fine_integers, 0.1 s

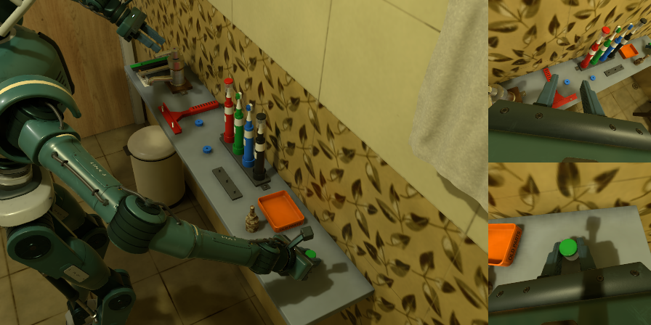R 544 -544 31, 76 12 -64, 16 -99 0, 26. L 461 192 285, 62 -45 -64, -59 -81 0, 40. Camera 48 -1097 1003, 36 65 -67, 88 -48 0
54392,-54448,3102,-27820,-2195,-12956,2584,46092,19172,28517,24987,-8135,11672,3956

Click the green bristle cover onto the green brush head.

54681,-52645,6214,-27683,-2574,-12891,15,46000,19221,28514,24985,-8133,11675,3956
